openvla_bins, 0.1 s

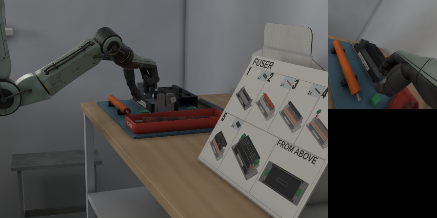R -68 -56 1668, 20 88 42, 57 -45 69, 36, tips 20 28 148, 31 83 150, 8 84 150, -13 48 79. Base. Camera 411, 1 -97 -22

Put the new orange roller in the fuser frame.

119 126 137 129 141 132 80 128 128 128 128 128 128 128 128 128 128 128 128 128 128 128
